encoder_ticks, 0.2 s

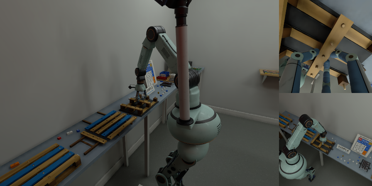R joints 18 33 115 11 27 62, 407 -124 856, 0 6 -100, -1 -100 -6, 28, tips 0 -27 147, 15 13 144, -14 13 144. Torso joints 291. Base. Camera -295 964 1433, 51 -78 -37, -84 -54 -2
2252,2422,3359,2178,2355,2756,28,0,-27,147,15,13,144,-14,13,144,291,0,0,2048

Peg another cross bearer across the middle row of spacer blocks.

2252,2425,3358,2179,2352,2755,13,0,-17,144,13,7,142,-13,8,142,291,0,0,2048
